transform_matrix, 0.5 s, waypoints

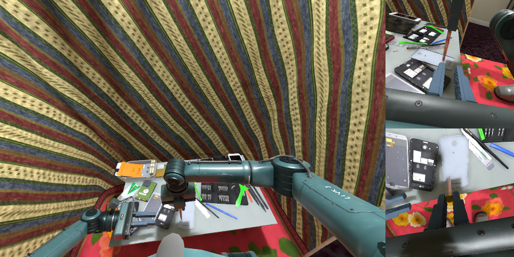R 386 5 380, -2 -1 -100, 0 -100 1, 12. L 377 114 333, 0 -98 -21, -100 0 0, 17. Base. Camera 115 -10 955, 79 -9 -61, -12 -99 0
right matrix: 1.000 0.003 -0.018 0.386 0.003 -1.000 -0.009 0.005 -0.018 0.008 -1.000 0.380; gripper: 0.012
left matrix: 0.004 -1.000 0.003 0.377 -0.209 -0.003 -0.978 0.114 0.978 0.003 -0.209 0.333; gripper: 0.017
base: 0.000 0.000 0.000

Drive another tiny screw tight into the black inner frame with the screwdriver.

right matrix: 1.000 0.005 -0.011 0.387 0.005 -1.000 0.001 0.004 -0.011 -0.001 -1.000 0.389; gripper: 0.000
left matrix: 0.004 -1.000 0.000 0.376 -0.210 -0.001 -0.978 0.114 0.978 0.004 -0.210 0.333
